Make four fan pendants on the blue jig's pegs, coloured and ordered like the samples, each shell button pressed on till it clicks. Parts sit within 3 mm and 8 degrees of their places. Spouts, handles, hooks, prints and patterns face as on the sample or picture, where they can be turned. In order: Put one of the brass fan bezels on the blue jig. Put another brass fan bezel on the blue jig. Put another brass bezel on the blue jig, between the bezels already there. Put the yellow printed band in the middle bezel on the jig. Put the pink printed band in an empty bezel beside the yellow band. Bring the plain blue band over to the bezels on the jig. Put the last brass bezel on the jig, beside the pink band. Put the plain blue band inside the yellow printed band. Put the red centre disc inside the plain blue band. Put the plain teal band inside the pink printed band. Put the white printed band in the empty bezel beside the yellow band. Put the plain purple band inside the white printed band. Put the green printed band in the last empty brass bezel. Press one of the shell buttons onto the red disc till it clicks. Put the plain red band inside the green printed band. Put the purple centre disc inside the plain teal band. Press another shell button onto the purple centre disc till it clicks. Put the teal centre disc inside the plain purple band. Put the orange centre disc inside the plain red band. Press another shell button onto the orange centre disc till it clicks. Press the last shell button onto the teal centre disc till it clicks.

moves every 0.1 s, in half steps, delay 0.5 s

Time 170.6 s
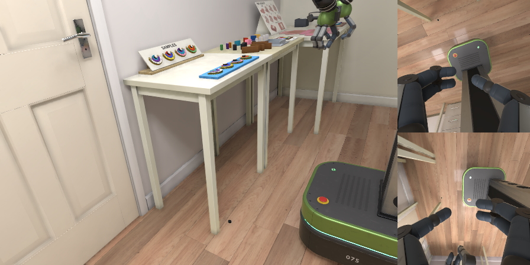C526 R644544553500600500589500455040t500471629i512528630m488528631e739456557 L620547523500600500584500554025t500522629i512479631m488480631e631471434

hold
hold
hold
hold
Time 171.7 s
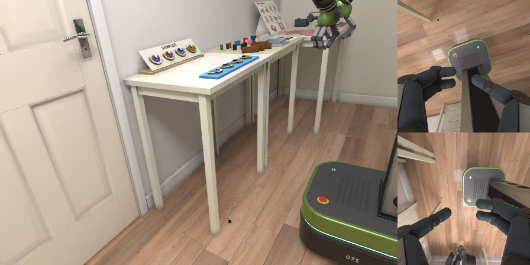C526 R644544553500600500589500455040t500471629i512528630m488528631e739456557 L621547523500600500584500554025t500522629i512479631m488480631e631471434

R436448544500512500500 L436476472521616519500
R431446551500514500500 L433474469521626526500
R427442553500516500500 L431474468517632533500
R429442554500516500500 L431474468513634540500
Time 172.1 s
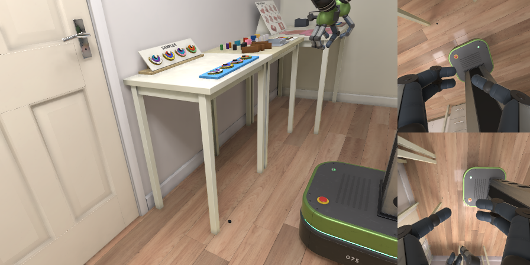C526 R642542554500600500589500454040t500471629i512528630m488528631e738456554 L619547523499600502589499545025t500522629i512479631m488480631e632471434

R430442552500514500500 L431472468508632546500
R435446549500514500500 L431472468500632550500
R443452542502512501500 L430472470488630549500
R455462533502510501500 L427472470476630545500
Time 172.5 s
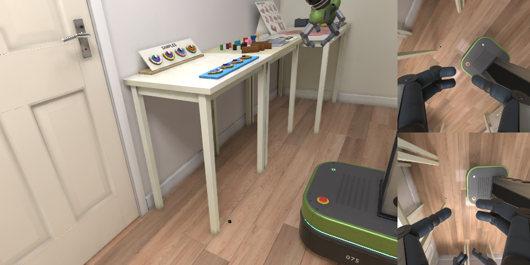C526 R633535561500600500586500449040t500471629i512528630m488528631e732460544 L610543519495599515599506490025t500522629i512479631m488480631e633471437

R470474523 L427472470467630540500
R482484514501504498500 L426470471462632534500
L426470471457632523500
L425470473455634516500
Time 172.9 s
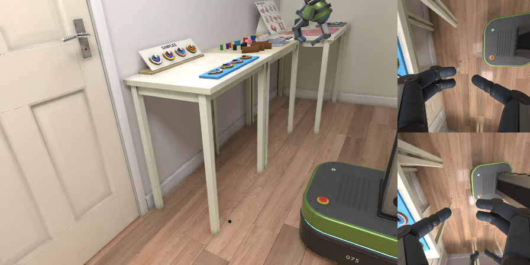C526 R622527569500600499582500442040t500471629i512528630m488528631e721466540 L598539514488595527565528430025t500522629i512479631m488480631e634471436

R500498500 L423470472457634510500
L423470472462636504500
L425470470469634501500
L428472473476628499500
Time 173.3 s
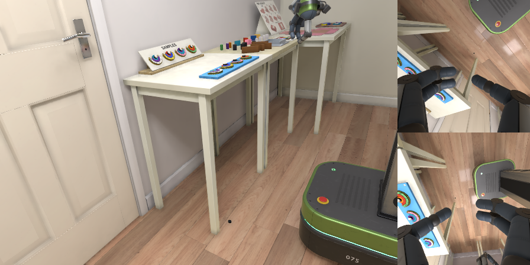C526 R616522573500600500579500439040t500471629i512528630m488528631e714468541 L587535510486596524498524403025t500522629i512479631m488480631e633471436

L438476476483612499500
L449480481490592500500
L465486486494564501500
L477490490497538500500
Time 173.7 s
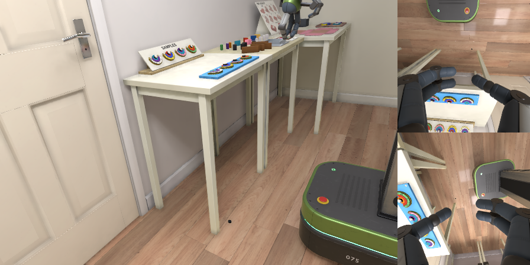C526 R616521574500600500579500438040t500471629i512528630m488528631e713469541 L576531506494599511433504426025t500522629i512479631m488480631e634471438

L488494496
L494498498500508500500
hold
hold
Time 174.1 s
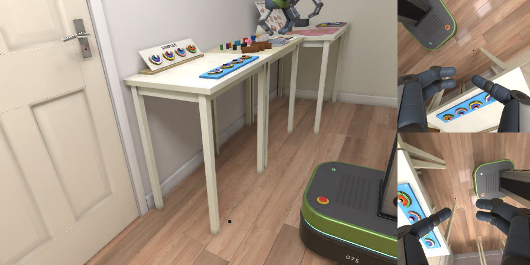C526 R616521574500600500579500438040t500471629i512528630m488528631e713469541 L566527501500600501402500480025t500522629i512479631m488480631e639471438

hold
L503498500
hold
R501502498 L503502500
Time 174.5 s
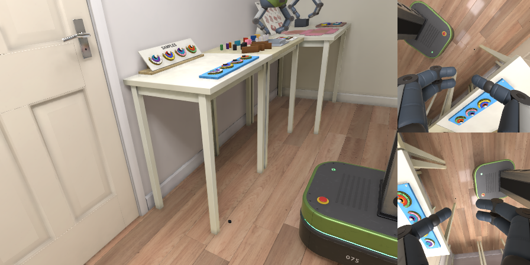C526 R616521574500600500579500438040t500471629i512528630m488528631e713469541 L563526500500600500400500496025t500522629i512479631m488480631e640471439

R501508498e501510498 L500508500e500510500
R501518498e501518498 L500518500e500518500
R500526500e501528498 L500526500e500528500
R500534500e501536498 L501534498e501536498
R500544500e501546498 L501544498e501546498
R501552498e501552498 L501552498e501552498
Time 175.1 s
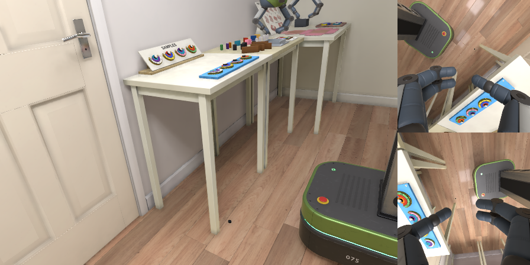C526 R616521574500600500579500438040t500471629i512528630m488528631e713469541 L563526500500600500400500497025t500522629i512479631m488480631e640471439

R501560498e501556498 L501560498e500556500
R501568498e501556498 L500568500e500556500
R502564501e501556498 L500564500e500556500
R502562501e501556498 L502562501e500556500
